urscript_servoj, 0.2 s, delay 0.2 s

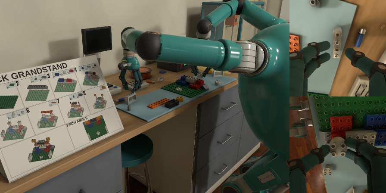R joints 138 49 -97 116 109 -72 90, 403 -27 92, 0 -1 -100, 100 0 0, 23, tips 0 -22 145, 12 20 146, -12 19 147. L joints 105 86 -74 97 -81 87 47, 529 350 79, 1 0 -100, 98 19 1, 25, tips 0 22 146, 12 -21 147, -12 -21 147. Torso joints 375. Base. Camera -319 1129 494, 65 -67 -37, -72 -70 0
servoj([2.4057, 0.8636, -1.6894, 2.0227, 1.8984, -1.2492, 1.5676]) # right
rq_move(207) # right
set_thumb([0.000, -0.022, 0.145]) # right
set_index([0.012, 0.020, 0.146]) # right
set_middle([-0.012, 0.019, 0.147]) # right
servoj([1.8258, 1.5021, -1.2863, 1.6984, -1.4176, 1.5099, 0.8132]) # left
rq_move(204) # left
set_thumb([0.000, 0.022, 0.146]) # left
set_index([0.012, -0.021, 0.147]) # left
set_middle([-0.012, -0.021, 0.147]) # left
set_torso([0.375])
set_base([0.000, 0.000, 0.0000])

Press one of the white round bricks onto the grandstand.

servoj([2.3854, 0.8621, -1.6971, 2.0337, 1.8645, -1.2298, 1.5554]) # right
rq_move(239) # right
set_thumb([0.000, -0.004, 0.138]) # right
set_index([0.012, 0.007, 0.142]) # right
set_middle([-0.012, 0.004, 0.142]) # right
rq_move(203) # left
set_base([0.000, 0.000, 0.0002])
